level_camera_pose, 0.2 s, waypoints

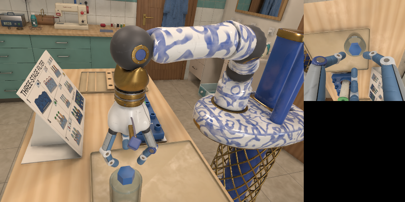R -27 346 355, 0 100 2, -95 -1 32, 49, tips 0 -33 146, 28 16 147, -28 16 147. Base. Camera 552, 4 49 87, 100 -9 0
R493587339500600502405499532049t500500500i500500500m500500500 B500500500

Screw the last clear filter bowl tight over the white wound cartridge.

R493590336500600501403500526049t500501500i501500500
